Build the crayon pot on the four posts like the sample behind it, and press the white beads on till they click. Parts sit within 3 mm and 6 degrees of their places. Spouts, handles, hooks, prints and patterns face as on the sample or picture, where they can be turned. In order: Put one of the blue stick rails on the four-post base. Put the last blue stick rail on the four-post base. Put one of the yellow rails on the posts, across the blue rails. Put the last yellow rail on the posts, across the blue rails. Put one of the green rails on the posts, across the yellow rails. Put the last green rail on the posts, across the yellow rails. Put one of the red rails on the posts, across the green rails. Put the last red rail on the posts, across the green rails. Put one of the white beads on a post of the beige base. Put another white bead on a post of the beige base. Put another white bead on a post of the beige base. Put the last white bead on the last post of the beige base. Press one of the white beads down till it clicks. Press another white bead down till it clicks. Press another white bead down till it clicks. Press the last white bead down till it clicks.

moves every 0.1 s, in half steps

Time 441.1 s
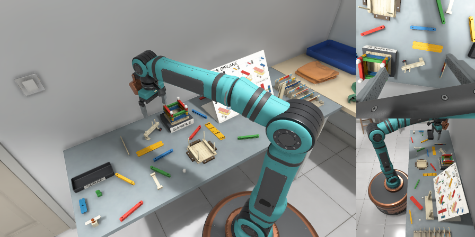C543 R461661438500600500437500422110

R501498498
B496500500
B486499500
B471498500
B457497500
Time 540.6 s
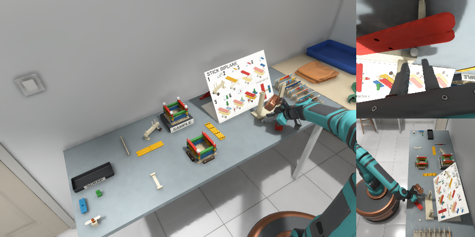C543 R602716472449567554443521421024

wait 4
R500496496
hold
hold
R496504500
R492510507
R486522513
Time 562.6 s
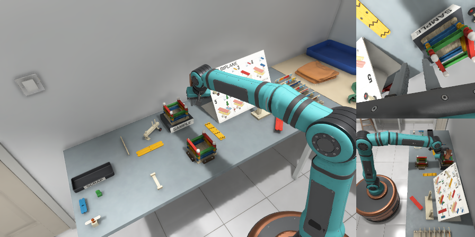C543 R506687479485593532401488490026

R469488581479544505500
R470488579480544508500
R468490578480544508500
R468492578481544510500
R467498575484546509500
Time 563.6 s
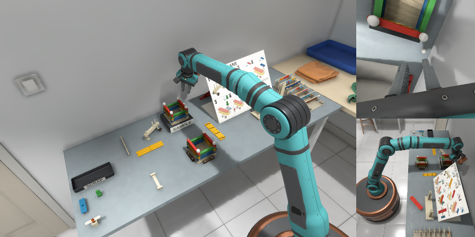C543 R495689509488598517416481551026

R479562557495548509500
R485580551496550507500
R489596542498550504500
R492604536499548502500
R494602528500542500500
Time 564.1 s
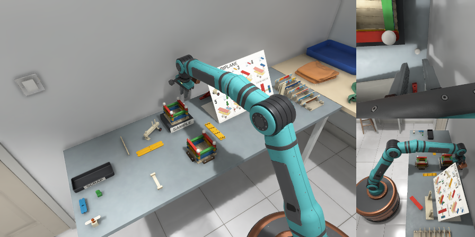C543 R491704519490598518437480575026

R495582522502534501500
R499560515502524501500
R499534506502514501500
R501514503500508500500
R500504500
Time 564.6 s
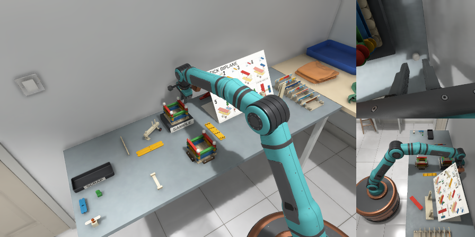C543 R491716522492598520451479584026

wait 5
R499496497
hold
hold
R498502499
R497512501
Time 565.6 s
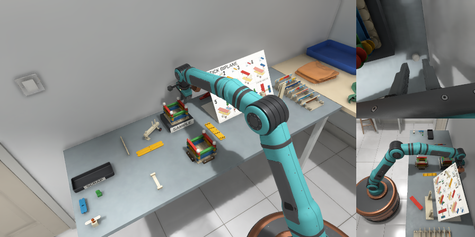C543 R491717522493598520451479585026

R496524503
R494534503
R494534503
R495528504
R496518503
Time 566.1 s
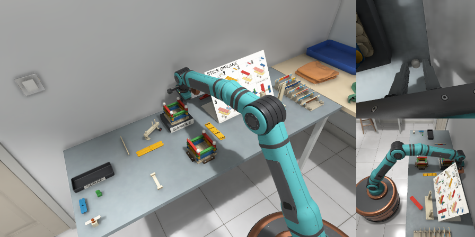C543 R490723523493598520451480585026

R500508500
hold
hold
hold
R499496497500500500474
hold
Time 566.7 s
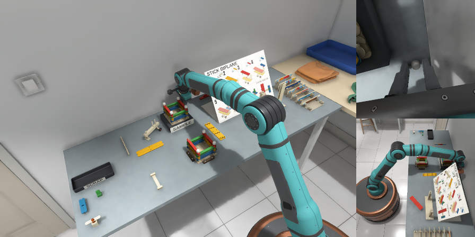C543 R490724523493598520451479585024

hold
hold
R501496498
R500486496502496501500
R500472491502492501500
R498442483500482500500
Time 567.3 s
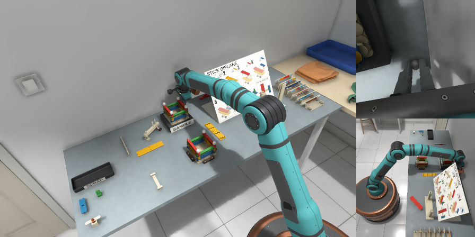C543 R489722523492598520450479584015

R497414476500474500500
R494384468500464500500
R493364462500458500500
R493352458500454500500
R494350452500452500500
